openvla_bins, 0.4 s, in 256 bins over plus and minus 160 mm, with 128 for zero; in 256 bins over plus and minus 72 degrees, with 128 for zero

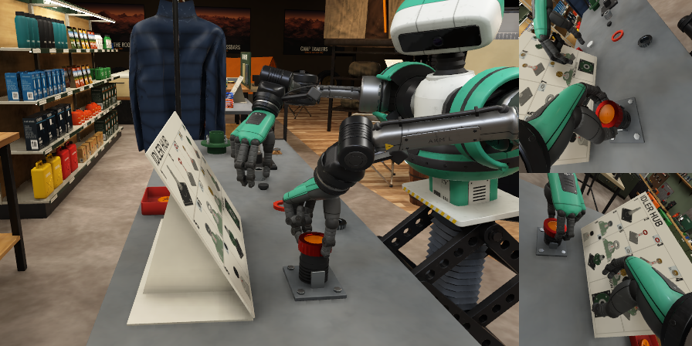R -5 6 910, -1 96 27, -50 23 -84, 62, tips 15 8 125, 23 86 126, 6 85 125, -10 40 66, -21 39 60. L 96 120 746, -2 97 26, 46 24 -85, 49, tips 15 -15 124, 24 -80 125, 5 -79 125, -10 -42 57, -22 -42 52. Base. Camera 1249, 2 -96 -27

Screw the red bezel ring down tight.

128 128 128 128 128 128 165 128 128 128 128 128 128 128 128 128 128 128 128 128 128 128 127 128 129 128 149 135 92 127 128 128 128 128 128 128 128 128 128 128 128 128 127 127 128 128 128
